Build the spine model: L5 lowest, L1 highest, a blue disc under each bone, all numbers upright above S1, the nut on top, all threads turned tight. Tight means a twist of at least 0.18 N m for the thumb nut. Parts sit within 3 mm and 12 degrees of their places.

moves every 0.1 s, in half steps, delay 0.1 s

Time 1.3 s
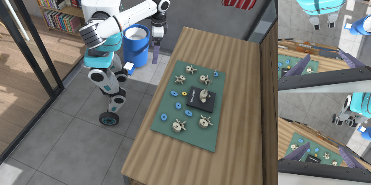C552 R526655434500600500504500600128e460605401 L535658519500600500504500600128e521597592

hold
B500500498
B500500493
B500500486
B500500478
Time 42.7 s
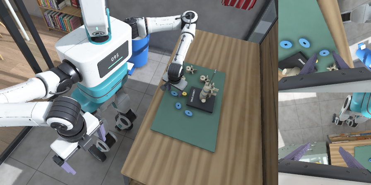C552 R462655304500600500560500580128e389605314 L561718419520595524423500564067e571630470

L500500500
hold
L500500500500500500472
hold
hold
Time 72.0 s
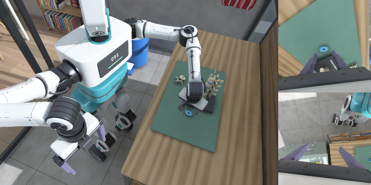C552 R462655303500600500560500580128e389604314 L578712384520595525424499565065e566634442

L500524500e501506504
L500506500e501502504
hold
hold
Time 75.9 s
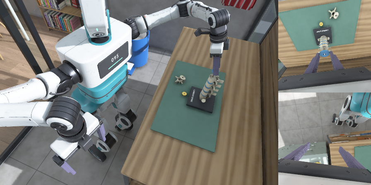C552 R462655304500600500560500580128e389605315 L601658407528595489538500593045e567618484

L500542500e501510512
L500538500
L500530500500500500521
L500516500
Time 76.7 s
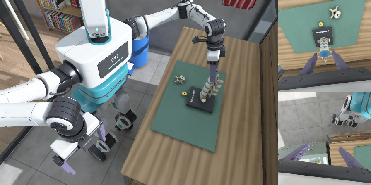C552 R462655304500600500560500580128e389605315 L601667407528595489538500593066e568621486

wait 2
L477488509
L453478521500504500497
L442484534500526500500
L442502544500552500500
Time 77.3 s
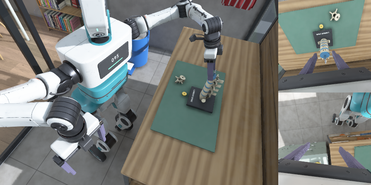C552 R462655303500600500560500580128e389605315 L596665409529595488539500592066e567621489

L459524546498568500500
L475540543498578500500
L483546541500582500500e471542572
L483546541500582500500e469534562
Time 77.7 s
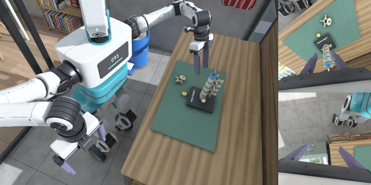C552 R462655304500600500560500580128e389605315 L587669418521595475577500564063e563629505

L483546543500582500500e471530552
L483546545500582500500
L483546545500582500500
L483546545498582500500
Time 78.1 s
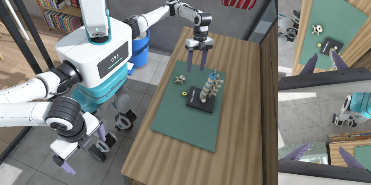C552 R462655304500600500560500580128e389605315 L583679428503595467600500508063e556635517

L482546547498582500500
L482546547500584500500
L482550549500584500500
L484556549500580500500
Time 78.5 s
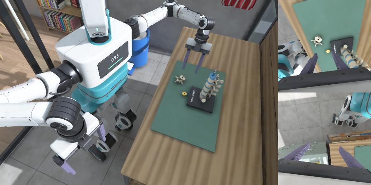C552 R462655304500600500560500580128e389605315 L580689438483594471586500449063e554639521

L488568540500562500500
L492578526500542500500
L495566513500522500500
L499544504
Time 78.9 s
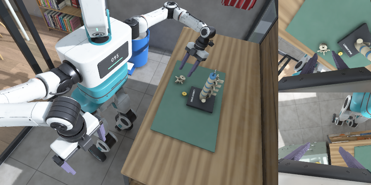C552 R462655304500600500560500580128e389605315 L577703446470594482554500416063e554642520

L500522500
L500506500500500500500
hold
hold
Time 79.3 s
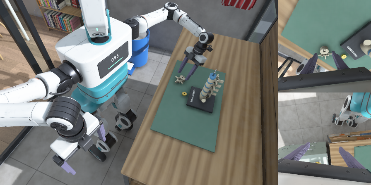C552 R462655304500600500560500580128e389605315 L577709447470594483551500414063e554643520

hold
hold
L502520500
L502538500
Re502500500 L500542500e502498498
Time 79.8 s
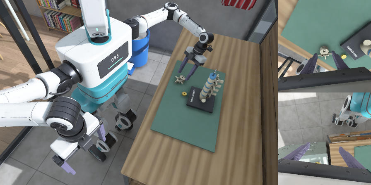C552 R461655304500600500560500580128e389605315 L577711447470594483551500414063e554643520

L500534500
L500518500
hold
hold
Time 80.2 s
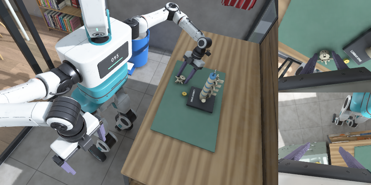C552 R462655304500600500560500580128e389605315 L577718447470594483551500414063e555643519

hold
L500500500500500500472
hold
hold
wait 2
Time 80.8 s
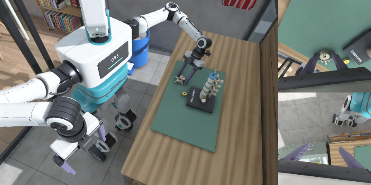C552 R462655304500600500560500580128e389605315 L577718447470594483551500414051e555643519

hold
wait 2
L502470498500496500500
L501436496500490498500
L505406487500466498500
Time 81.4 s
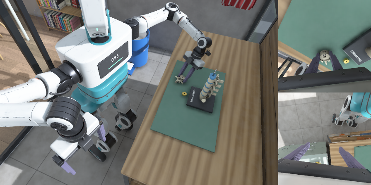C552 R462655304500600500560500580128e389605315 L577716447470594482552500414042e555643520

L507390476500440500500
L509386469502422502500
L511392467502416502500
L511394467500414500500
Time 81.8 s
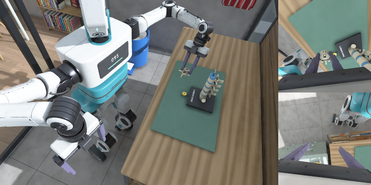C552 R462655304500600500560500580128e389605315 L578693442481594473581500441042e552640523

L511396469500414500500
L514398470502414502500
L517400467502414502500e527460463
L522408460500414502500e532450450
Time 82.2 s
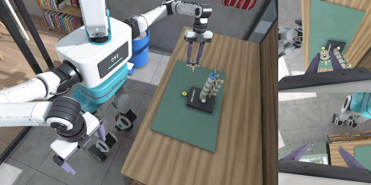C552 R461655304500600500560500580128e389605315 L581670435501595467600500501042e554636521

L530418452500412502500e536446434
L542436439500412502500e538440416
L551450427500416500500e535438400
L556470422500424500500e528446395
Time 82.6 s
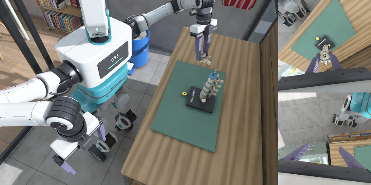C552 R462655304500600500560500580128e389605315 L587653425519595475579500562042e561624506

L557488424500438500500e520460399
L546500440500456498500e512476426
L530506462500474498500
L514504482498488498500
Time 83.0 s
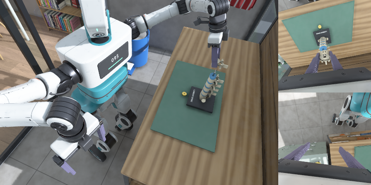C552 R462655303500600500560500580128e389605315 L599649409528595488542499591042e566615485

hold
hold
hold
L500516500500500500507
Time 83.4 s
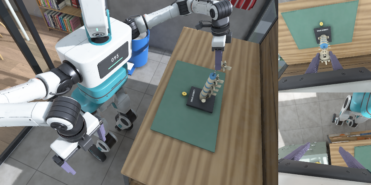C552 R462655304500600500560500580128e389605315 L600649407529595488537500593042e566614482

L500530500
L500530502
L500524500
L500522500
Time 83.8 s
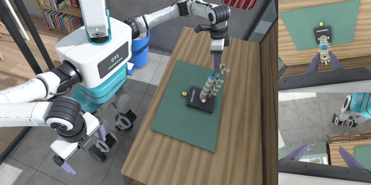C552 R462655304500600500560500580128e389605315 L600654407529595488537500593042e567617484

L500524500
L500526500
L500530500
L500530500
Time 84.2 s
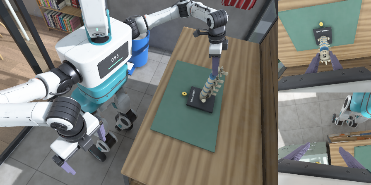C552 R462655304500600500560500580128e389605315 L601659407529595488537500593042e567619485

L500524500500500500521
L500514500
hold
hold
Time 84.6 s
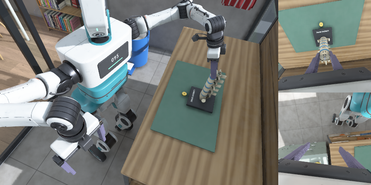C552 R462655304500600500560500580128e389605315 L601664407529595488537500593042e568621486

hold
hold
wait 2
L477488509
L455484518500500502497e492488520
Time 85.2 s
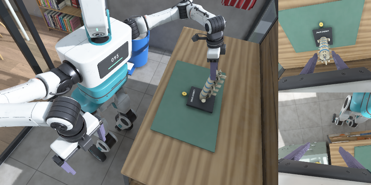C552 R462655304500600500560500580128e389605315 L600664407529595488537500593063e568621486

L436508525504500507500
L427546529505500515500
L440586524509500521500
L457610518510500524497
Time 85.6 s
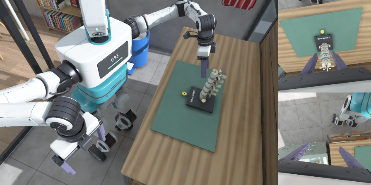C552 R461655304500600500560500580128e389605315 L588667412524596490537500593060e567622491

L462620513510500526500e508540500
L466620512508500525497e506538501
L472618510506500519500e506542501
L479616509505502513497e506542499
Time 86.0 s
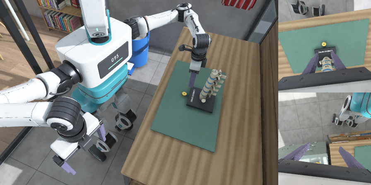C552 R462655303500600500560500580128e389605315 L579692415507600497537500593054e568630492

L487602505504502507500e505534495
L494582501501500504500e503530497
L498558500e502518498
L500540500e501510496
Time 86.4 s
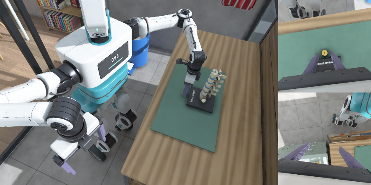C552 R462655303500600500560500580128e389605315 L576714417500600500538500593051e569638491

L502520500e500510502
L500506500500500500497e500502500
hold
hold
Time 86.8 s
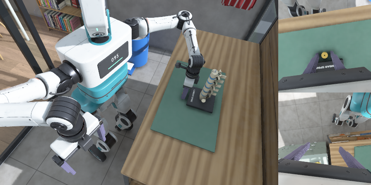C552 R462655304500600500560500580128e389605315 L576719417500600500537500593051e570640491

hold
hold
hold
hold
L500500500500500500467
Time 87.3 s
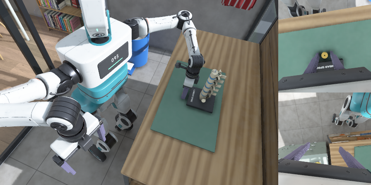C552 R462655304500600500560500580128e389605315 L576719417500600500537500593048e570640490

hold
hold
hold
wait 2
L500468500500496500500
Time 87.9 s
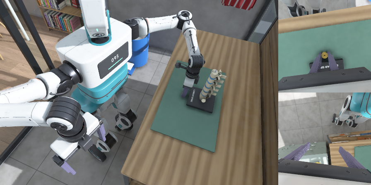C552 R462655304500600500560500580128e389605315 L576719417500600500537500593025e570640490

L502432500500488500500
L504398499500464500500
L503380497500438500500
L505374497500422500500
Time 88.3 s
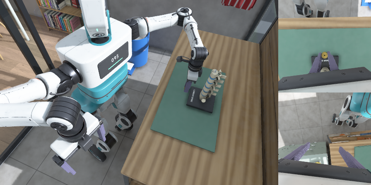C552 R462655304500600500560500580128e389605315 L576703417500600500519501598025e569636492

L505378497502414500500e495448489
L506380499502412500500e493444487
L508380498500410500500e492446481
L513388495500410500500e491450477
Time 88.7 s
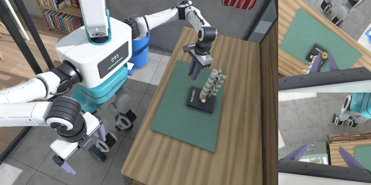C552 R462655304500600500560500580128e389605315 L578676416500600500456500590025e568625490

L523396491500412500500e489446470
L537412483500412500500e482432465
L552430478500412500500e472422459
L568452474500420500500e476438448
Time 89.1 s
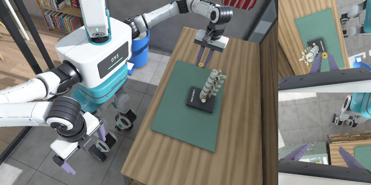C552 R462655304500600500560500580128e389605315 L584655413499600500410499543025e565612483

L578474472500430498500e488468439
L567492477500450498500
L547504483500470498500
L524506490500486498500
